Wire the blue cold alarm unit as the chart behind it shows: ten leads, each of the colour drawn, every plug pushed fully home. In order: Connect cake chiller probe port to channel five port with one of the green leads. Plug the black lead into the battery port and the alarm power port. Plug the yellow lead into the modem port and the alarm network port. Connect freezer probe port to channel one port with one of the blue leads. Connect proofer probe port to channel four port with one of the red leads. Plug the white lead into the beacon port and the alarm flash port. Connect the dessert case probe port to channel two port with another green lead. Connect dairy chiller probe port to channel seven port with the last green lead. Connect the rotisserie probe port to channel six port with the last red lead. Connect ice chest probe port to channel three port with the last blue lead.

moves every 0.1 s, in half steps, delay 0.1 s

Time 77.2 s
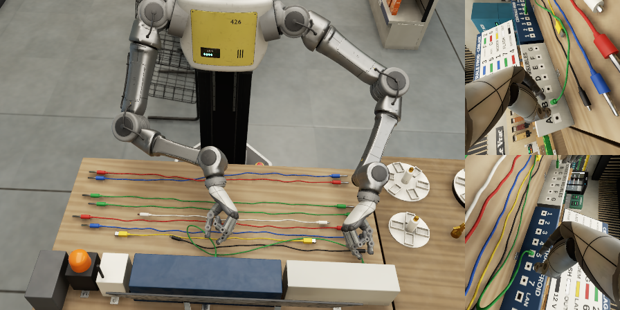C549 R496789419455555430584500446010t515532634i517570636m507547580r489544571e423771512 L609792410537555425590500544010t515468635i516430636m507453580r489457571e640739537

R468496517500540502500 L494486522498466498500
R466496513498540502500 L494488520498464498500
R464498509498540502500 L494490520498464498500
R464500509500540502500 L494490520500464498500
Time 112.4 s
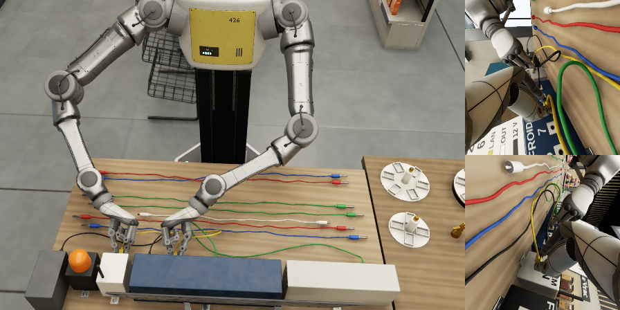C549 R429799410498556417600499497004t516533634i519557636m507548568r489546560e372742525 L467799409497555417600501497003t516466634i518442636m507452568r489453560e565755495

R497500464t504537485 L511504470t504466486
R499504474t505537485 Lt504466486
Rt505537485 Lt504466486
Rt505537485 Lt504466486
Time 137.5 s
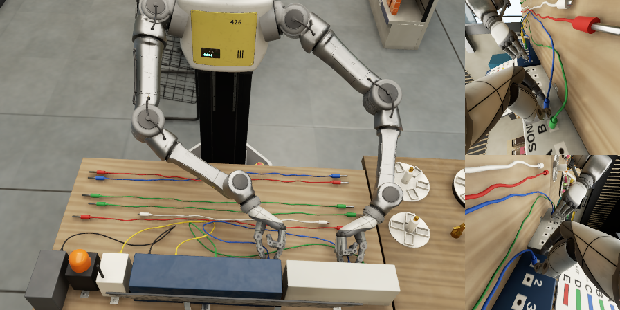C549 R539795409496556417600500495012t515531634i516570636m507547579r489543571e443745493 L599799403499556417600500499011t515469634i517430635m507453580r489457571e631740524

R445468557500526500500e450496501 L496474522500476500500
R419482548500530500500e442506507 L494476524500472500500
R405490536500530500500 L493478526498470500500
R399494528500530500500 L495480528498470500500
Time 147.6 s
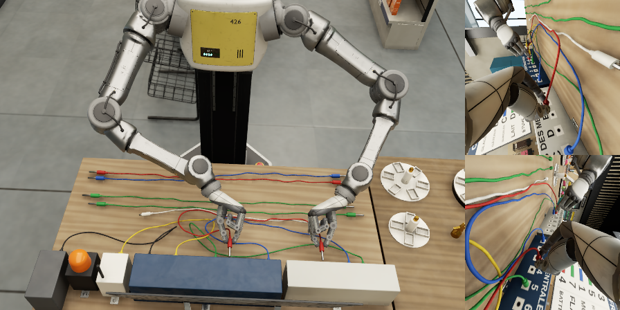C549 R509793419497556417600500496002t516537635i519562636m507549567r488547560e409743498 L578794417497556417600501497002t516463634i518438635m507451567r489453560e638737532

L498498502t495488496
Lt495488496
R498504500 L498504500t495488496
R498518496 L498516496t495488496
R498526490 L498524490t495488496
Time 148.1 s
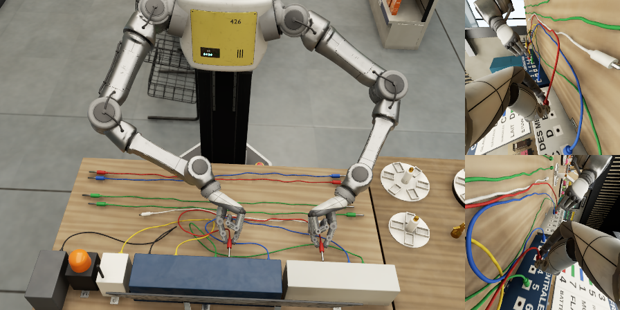C549 R509794419497556417600500496002t516537635i519562636m507549567r488547560e409744498 L578794417497556417600501497002t516463633i518438635m507451567r489453560e637737531

R496524486 L498524486t495488496
R498516486 L496516486t495488496
R498506488t504515495m500500501 L498504486t495488496
R498500488t504515495 L498498488t495488496
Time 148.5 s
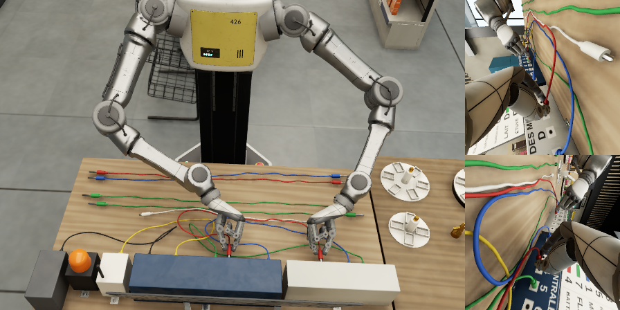C549 R509799415497556417600500496002t516537635i519562636m507549567r488547560e412748499 L578800413497556417600501497002t516463633i518438635m507451567r489453560e634742529

R498498490t504515495 L498496490t495488496
R498498490t504515495 L498498490t495488496
R498496490t505515496 L498498490t495488496
R498496492t505515496 L498496494t495488496
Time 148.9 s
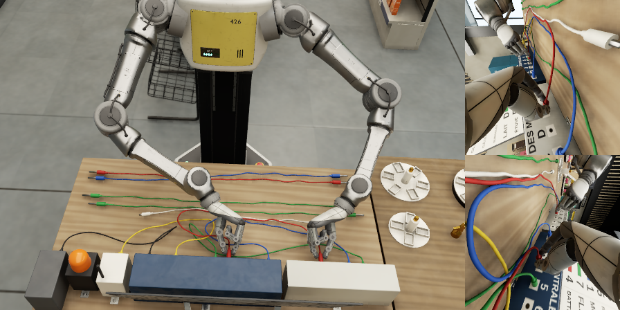C549 R509799413497556417600500496001t516538634i519562636m507549568r488547560e413748499 L578800411497556417600501497002t516463633i518438635m507451567r489453560e632742527

Rt505515495 Lt495488496
Rt505515495 Lt495488496
Rt505515495 Lt495488496
Rt505514495i501485494 L498498502t495488496
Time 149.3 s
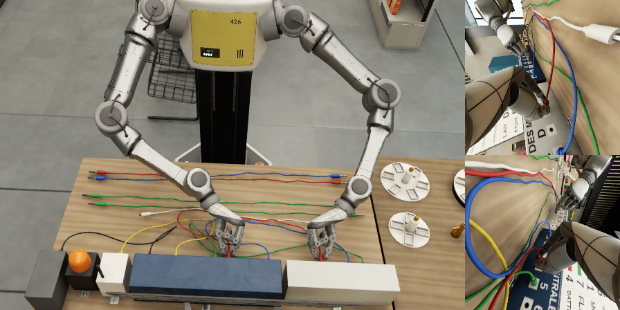C549 R509799412497556417600500496001t516538635i519562636m507549568r488547560e414747498 L578799410497556417600501497002t516463633i518438635m507451567r489453560e632742526

Rt505514495 Lt495488496
Rt505514496 Lt495488496
R500498504t505515495i502486495 Lt495488496
Rt505515495 Lt495488496
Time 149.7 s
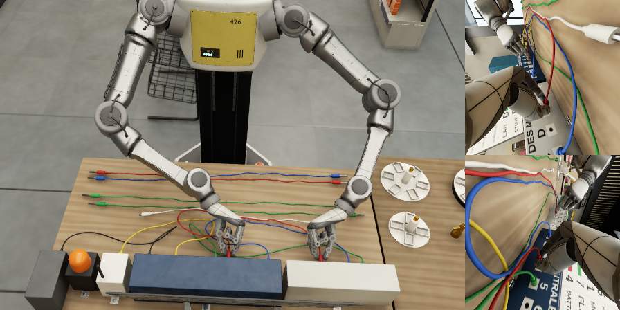C549 R509799412497556417600500496002t516537634i517562636m507549568r488547560e414747498 L578800410497556417600501497002t516463633i518438635m507451567r489453560e632742526

Rt505515495 Lt495488496
R498498502t505515495 Lt495488496
Rt505515495 Lt495488496
R498498500t506516495i503484495 Lt495487496i502512496
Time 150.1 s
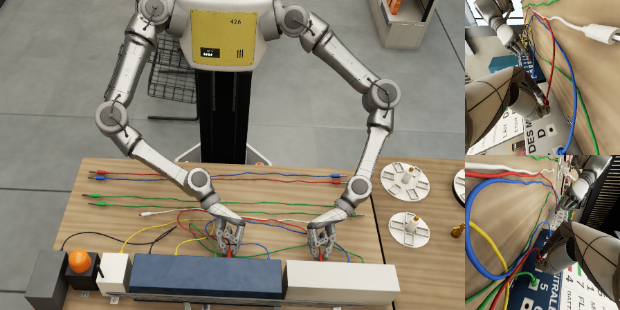C549 R509799412497556417600500496002t516538634i517562636m507549568r488547560e414748498 L578800410497556417600501497002t516463633i518438635m507451567r489453560e632742526

R498498496t506518494i503483494 L500496496t495485495i502513495
R498498488t506518494i503482493 L500496488t495485495i502514495
R496500484t506518494 L498498484t495485495
R496502482t506521493i503479492 L498500482t495482494i503517493
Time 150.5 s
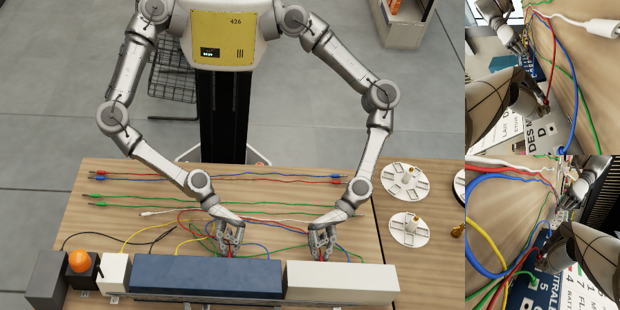C549 R509799410497556417600500497001t516538634i517562636m507549568r488547560e415748498 L578799408497556417600501497002t516463633i518438635m507451567r489453560e631742525

R498502482t506525491i504476490 L500500482t495478492i503521491
R496500478t507528489i505473488 L500500480t495475490i502523489
R495502474t507532486i506470485 L498502476t496472488i501525487
R495502472t508534484i506467483 L497502474t497470486i501528485
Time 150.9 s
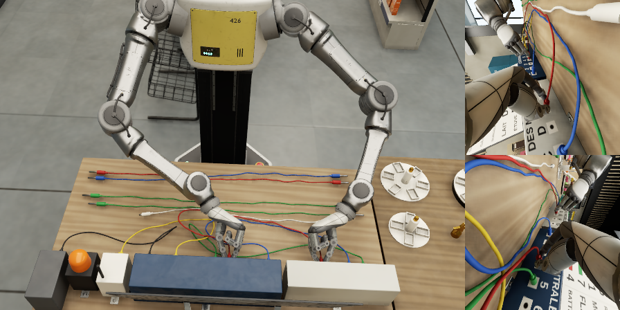C549 R509799408497556417600500497001t516538634i518561636m507549568r488547560e417747498 L578799406497556417600501497000t517461633i522439635m507451567r489453560e629743523

R495502474t508536483i507466482 L498502476t497469486i501529485
R495502474i507466482 L498500476t496469486i503530484
Rt504535483i507465481 Lt504468486
Rt504535483 Lt504468486
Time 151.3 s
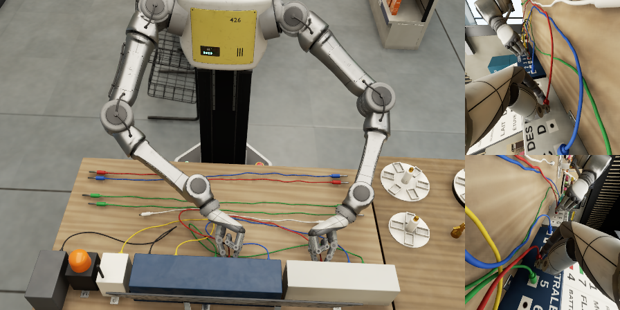C549 R509799406498556417600500497001t516538634i517560636m507549568r488547560e418747497 L578799404497556417600500497000t517462633i519439634m507451567r489453560e627743520

Rt504535483 Lt504468486
Rt504536484 Lt504468486
R496502480t504536484 Lt503468486
R496502490t504536484 L500502490t503468486
R496502500t503528489i504474487 L500502500t503475490i503523489
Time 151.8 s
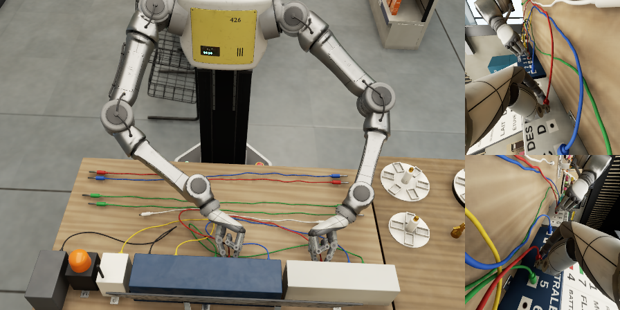C549 R509799406498556417600500497001t516537634i518560636m507549568r488547560e419747497 L578799404497556417600500497000t517462633i519439634m507451567r489453560e626743520

R496502502t501510498i501490497 L498500502t501492497i501508497
Rt500499500i499500500 L498500500t500501500i501500500
Li501499500
Rt500499499i500500499
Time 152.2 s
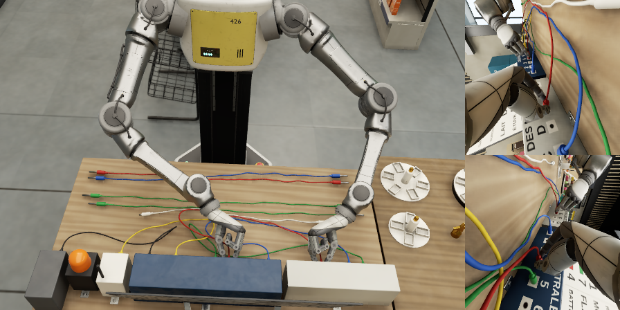C549 R509800406497556417600500496003t516536635i517561636m507549568r488547560e417747497 L578800404497556417600500497002t516463633i519438635m507451567r489453560e628743521

Ri501500499 Lt500500499i500499500
Rt500498500i501502500 Lt500502500i500498500
Rt499494500i500507499m500499503r500499503 Li500498500
Rt499495500i499508499m500499504r501497507
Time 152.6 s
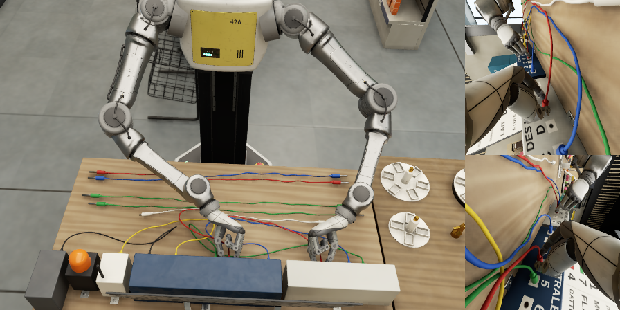C549 R509800406497556417600500496006t516534634i518563636m507549568r488547560e417747497 L578800404497556417600501497005t516465633i519436635m507451567r489453560e628743521

Rt500498500i499505499m499499508r501497507 Lt500501500i499499500m500501503r500501502
Rt500502500i499501500m499500505r500498507 Lt500501500i498498500m500501506r500501505
R500490508500508500500i499499501m500501504e506492494 L498492504t500501501i498497501m499501506r500501506
R502478514500518500500m500500502r500500503 L498486508500498498500t500501501m499501505r500501506
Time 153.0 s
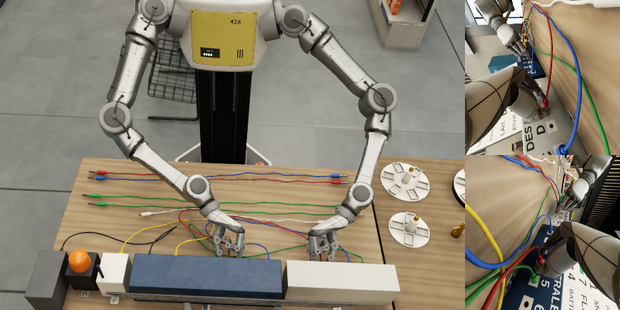C549 R509800406496556417600500496012t515531634i517570635m507548575r489543569e417748497 L578800404497556417600501497008t516467633i518434635m507452571r489454563e628743522

R503466526498526500500m500500502 L498478514500490498500i499498500r500501505
R503460540498532502500m500500502 L496472520498482500500m500500502r500502504
R495462550500534502500m500500502 L495470528498472500500m500500502r500502503
R485468558500534500500m500500502 L493472534500466500500m500500502
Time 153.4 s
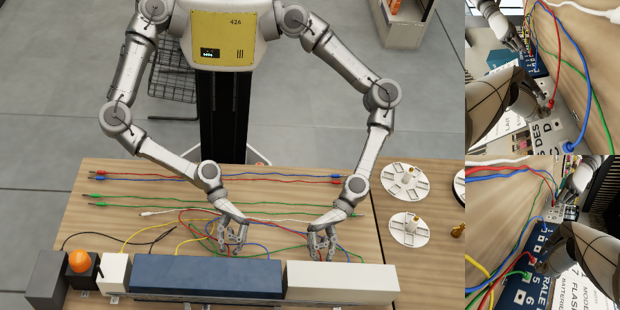C549 R509794411482555419598500479010t516532634i516570636m507548577r489544571e418745496 L578796406504555417600500504009t516468634i517431635m507453575r489455569e632740524

R465478555498536500500 L493474536500464500500m500500502
R447486547498536502500m500500502e492516510 L493478538498464498500m500500502
R439494539500536502500e488514510 L495482540498462498500m500500502
R437496535500536502500e490518512 L497486542500462500500m500500502
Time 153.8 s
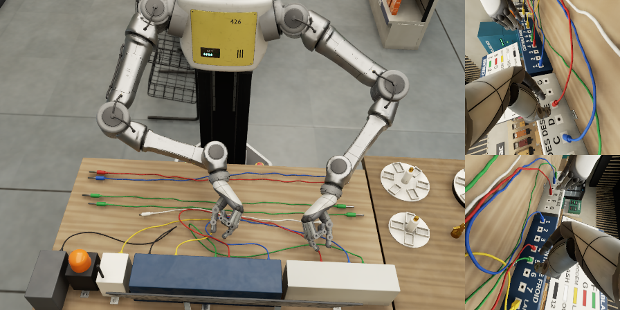C549 R500789424459555427587500451010t516532634i516570636m507547580r489544571e416748498 L578790415529555422594500534009t516468634i517431635m507453578r489457571e636734528

R435496533498536502500e490520514 L501490542500462500500m500500502
R433500533498536502500e492522516 L501492542498462498500
R433500531500536502500e492520514 L501496540498462498500
R433500531500536502500e494520514 L501498540500462498500
